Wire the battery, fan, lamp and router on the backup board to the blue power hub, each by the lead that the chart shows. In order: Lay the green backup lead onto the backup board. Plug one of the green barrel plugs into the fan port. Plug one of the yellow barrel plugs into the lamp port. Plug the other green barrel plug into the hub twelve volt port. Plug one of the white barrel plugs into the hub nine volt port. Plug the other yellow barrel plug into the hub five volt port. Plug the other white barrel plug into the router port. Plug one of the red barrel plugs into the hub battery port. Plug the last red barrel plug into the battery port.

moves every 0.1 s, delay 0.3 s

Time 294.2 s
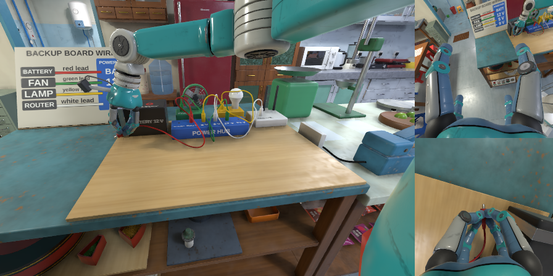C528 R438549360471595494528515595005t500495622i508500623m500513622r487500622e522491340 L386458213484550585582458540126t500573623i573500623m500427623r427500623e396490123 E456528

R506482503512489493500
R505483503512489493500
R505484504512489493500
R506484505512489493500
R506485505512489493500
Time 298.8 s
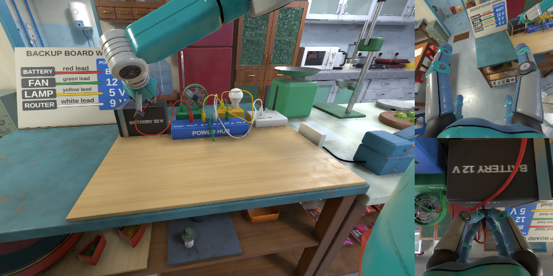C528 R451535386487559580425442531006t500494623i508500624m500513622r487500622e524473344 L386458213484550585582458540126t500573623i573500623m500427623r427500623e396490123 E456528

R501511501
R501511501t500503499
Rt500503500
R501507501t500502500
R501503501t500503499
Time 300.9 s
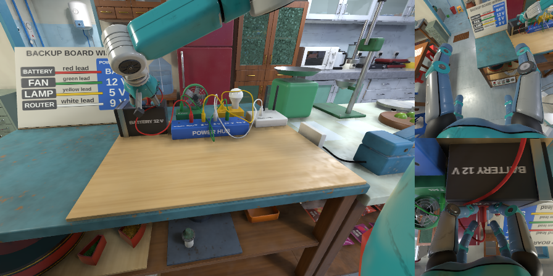C528 R451535386487564576424444534035t500478622i521500623m500526624r474500623e525473344 L386458213484550585582458540126t500573623i573500623m500427623r427500623e396489123 E456528

R502499497t500507498i488500496m500488496r511500496
R502498493t500506499i490500496m500491497r509500497
R502495489t500497502i506500502m500503502r497500502
R502494485m500507503
R503493480t500494502
R504491475
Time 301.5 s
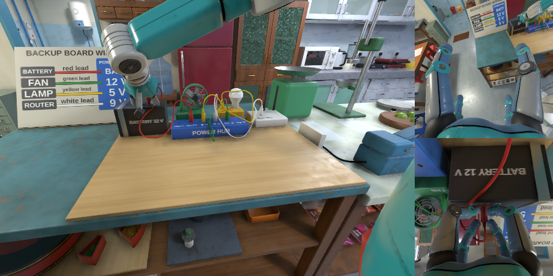C528 R451535385487564576424444534021t500482621i514500620m500517620r483500620e525473344 L386458213484550585582458540126t500573623i573500623m500427623r427500623e396490123 E456528

R504485471
R504479468e500486500
R505473466e500482499
R506469467e498481498
R504473474
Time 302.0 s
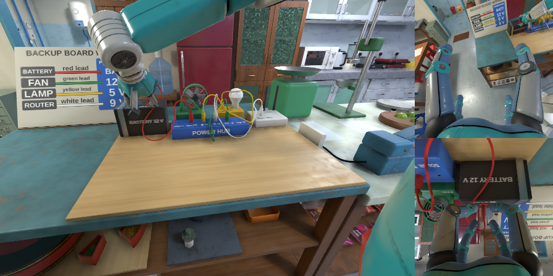C528 R453531373487564576424444534033t500476623i523500623m500523623r477500623e527470345 L386458213484550585582458540126t500573623i573500623m500427623r427500623e396489123 E456528

R503482483
R501491492
R501496497
hold
hold
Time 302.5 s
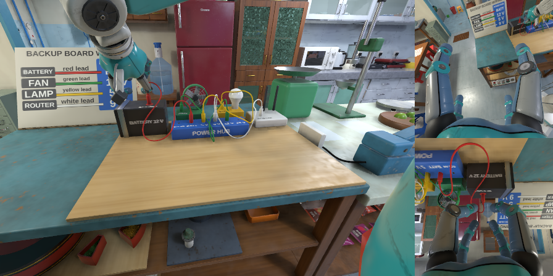C528 R455518359487564576424444534033t500476623i524500623m500523623r477500623e527462344 L386459213484550585582458540126t500573623i573500623m500427623r427500623e396490123 E456528

R500499500
hold
hold
hold
hold
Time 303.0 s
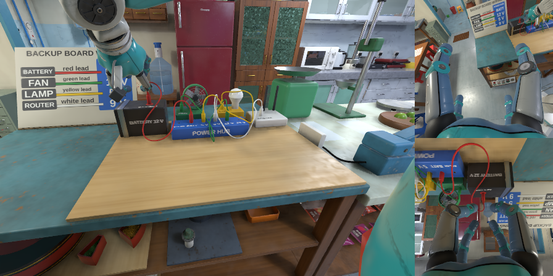C528 R455517358487564576424444534033t500476623i524500623m500523623r477500623e526461344 L386459213484550585582458540126t500573623i573500623m500427623r427500623e396490123 E456528

hold
hold
hold
hold
hold
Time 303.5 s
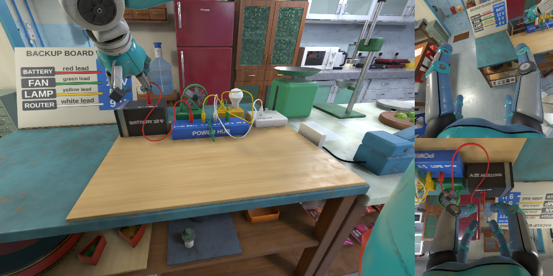C528 R455517358487564576424444534033t500476623i524500623m500523623r477500623e526461344 L386459213484550585582458540126t500573623i573500623m500427623r427500623e396490123 E456528

done
